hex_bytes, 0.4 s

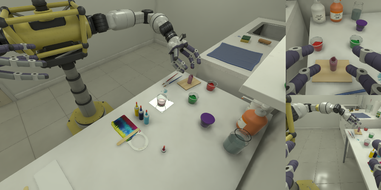R -509 324 577, 73 31 61, 65 -2 -76, 202, tips 29 -117 235, 29 116 235, -29 116 235, -29 -116 235. L 323 536 841, 46 52 -73, -85 0 -53, 101, tips 29 62 234, 29 -64 235, -29 -49 235, -29 49 235. Camera 673, -1 70 72, 100 1 0

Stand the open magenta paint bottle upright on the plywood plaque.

8007FF8008008008000008008008008008008008008008008008008009EA8045F18008008007F7800800800800800800800800800800800800
